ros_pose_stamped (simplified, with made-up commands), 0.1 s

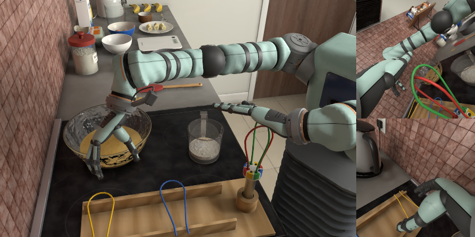R 737 -188 188, -3 40 -91, 99 -14 -10, 70, tips 12 -2 105, 18 81 106, 3 81 105. L 500 -50 236, 14 -45 -88, -28 84 -47, 24, tips 47 -87 62, 22 -118 84, 3 -130 85. Base. Camera 927 267 657, -49 -64 -59, -79 61 0
right_pose: {position: {x: 0.7366, y: -0.1877, z: 0.1879}, orientation: {x: -0.744, y: -0.635, z: -0.121, w: 0.168}}
right_gripper: {position: 0.0703}
right_thumb: {thumb_x: 0.0123, thumb_y: -0.0022, thumb_z: 0.1046}
right_index: {index_x: 0.0176, index_y: 0.0809, index_z: 0.1057}
right_middle: {middle_x: 0.0034, middle_y: 0.0805, middle_z: 0.1050}
left_pose: {position: {x: 0.5002, y: -0.0505, z: 0.2365}, orientation: {x: -0.152, y: 0.958, z: -0.239, w: 0.035}}
left_gripper: {position: 0.0241}
left_thumb: {thumb_x: 0.0467, thumb_y: -0.0873, thumb_z: 0.0624}
left_index: {index_x: 0.0218, index_y: -0.1182, index_z: 0.0844}
left_middle: {middle_x: 0.0032, middle_y: -0.1297, middle_z: 0.0850}
base: {forward: 0.0000, left: 0.0000, turn_left: 0.000}

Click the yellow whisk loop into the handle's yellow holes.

right_pose: {position: {x: 0.7679, y: -0.2128, z: 0.1324}, orientation: {x: -0.775, y: -0.555, z: -0.237, w: 0.190}}
right_gripper: {position: 0.0704}
right_middle: {middle_x: 0.0034, middle_y: 0.0799, middle_z: 0.1049}
left_pose: {position: {x: 0.5001, y: -0.0503, z: 0.2362}, orientation: {x: -0.152, y: 0.958, z: -0.241, w: 0.035}}
left_gripper: {position: 0.0242}
left_thumb: {thumb_x: 0.0467, thumb_y: -0.0873, thumb_z: 0.0623}
left_index: {index_x: 0.0228, index_y: -0.1201, index_z: 0.0817}
left_middle: {middle_x: 0.0032, middle_y: -0.1309, middle_z: 0.0841}
base: {forward: 0.0001, left: 0.0000, turn_left: 0.000}
